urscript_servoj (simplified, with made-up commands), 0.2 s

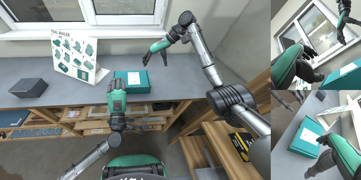R joints 68 23 -27 76 70 -101 -49, 589 -148 960, 3 -7 -100, 17 98 -7, 96, tips 15 -12 123, 21 106 124, 4 107 125, -12 107 122, -27 102 103. L joints 5 26 -52 126 90 56 -95, 451 37 927, 94 1 -34, -34 1 -94, 60, tips 15 -9 125, 21 -84 125, 4 -84 125, -12 -85 122, -27 -87 110. Torso joints 212. Base. Head -4 40. Camera 154 -6 1256, 64 -5 -76, -6 -100 1
right: servoj([1.1828, 0.4086, -0.4688, 1.3313, 1.2161, -1.7556, -0.8617])
right: rq_move(0)
right: set_thumb([0.015, -0.012, 0.123])
right: set_index([0.021, 0.106, 0.124])
right: set_middle([0.004, 0.107, 0.125])
right: set_ring([-0.012, 0.107, 0.122])
right: set_little([-0.027, 0.102, 0.103])
left: servoj([0.0899, 0.4468, -0.9099, 2.2006, 1.5747, 0.9821, -1.6561])
left: rq_move(96)
left: set_thumb([0.015, -0.009, 0.125])
left: set_index([0.021, -0.084, 0.125])
left: set_middle([0.004, -0.084, 0.125])
left: set_ring([-0.012, -0.085, 0.122])
left: set_little([-0.027, -0.087, 0.110])
set_torso([0.212])
set_base([0.000, 0.000, 0.0000])
set_head([-0.0613, 0.7066])

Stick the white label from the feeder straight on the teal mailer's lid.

right: servoj([1.1920, 0.4101, -0.4681, 1.3207, 1.2168, -1.7610, -0.8678])
right: set_little([-0.028, 0.104, 0.102])
left: servoj([0.0907, 0.4447, -0.9107, 2.1988, 1.5743, 0.9826, -1.6573])
left: set_middle([0.004, -0.085, 0.125])
set_base([0.000, 0.000, -0.0001])
